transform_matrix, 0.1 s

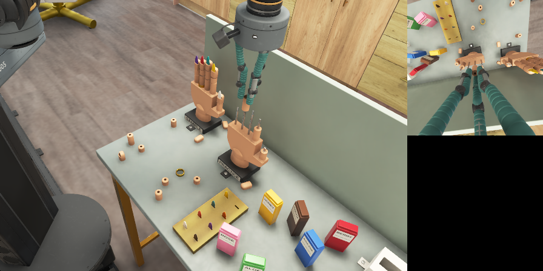R 682 47 249, 0 0 -100, -97 22 0, 16. Base. Camera 625 -529 682, -5 70 -71, 99 11 4
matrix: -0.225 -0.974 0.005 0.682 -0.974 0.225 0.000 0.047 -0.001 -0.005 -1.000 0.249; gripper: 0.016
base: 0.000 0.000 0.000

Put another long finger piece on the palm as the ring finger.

matrix: -0.225 -0.974 0.006 0.682 -0.974 0.225 0.000 0.047 -0.002 -0.006 -1.000 0.244; gripper: 0.011
